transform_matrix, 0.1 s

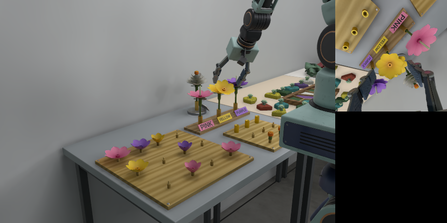R 515 -170 183, 54 -17 -83, 54 82 18, 87. Base. Camera -254 817 475, 71 -62 -32, -67 -75 -4
matrix: -0.647 0.543 0.535 0.515 0.544 0.821 -0.174 -0.170 -0.534 0.179 -0.826 0.183; gripper: 0.087
base: 0.000 0.000 0.000

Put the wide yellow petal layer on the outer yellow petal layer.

matrix: -0.648 0.544 0.533 0.520 0.547 0.819 -0.171 -0.174 -0.530 0.181 -0.829 0.174
